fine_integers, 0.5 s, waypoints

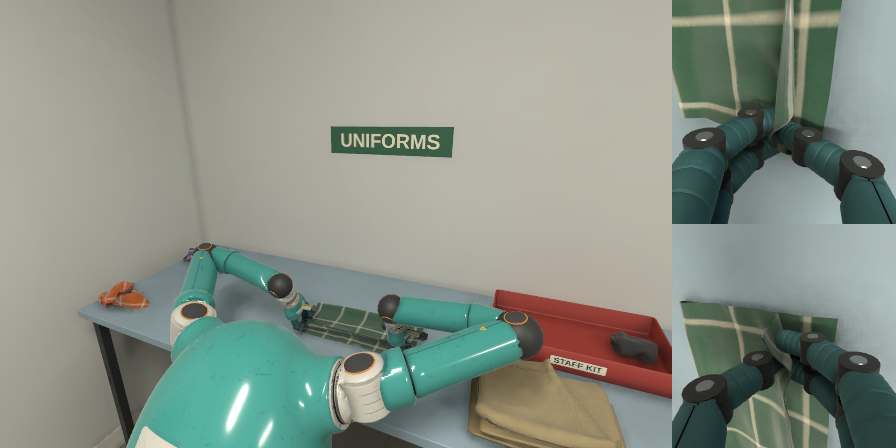R 481 -199 30, 54 1 -84, -84 -1 -54, 0, tips 0 -5 146, 12 2 146, -12 4 147. L 465 137 28, 53 1 -85, -85 -1 -53, 0, tips 0 3 145, 12 -4 146, -12 -5 148. Base. Camera -437 -462 735, 84 44 -32, 46 -89 -3
48090,-19887,3039,-19117,18875,-5484,0,0,-513,14613,1151,167,14619,-1151,393,14666,46523,13717,2787,-19207,18917,-5367,0,0,332,14528,1152,-420,14617,-1151,-514,14812,0,0,0

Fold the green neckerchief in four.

48850,-19882,2940,-19128,18869,-5480,4408,0,-3077,14555,1152,2979,14668,-1152,2996,14622,47352,13642,2721,-19195,18912,-5376,4488,0,3206,14527,1152,-3047,14588,-1152,-3050,14617,7,14,0
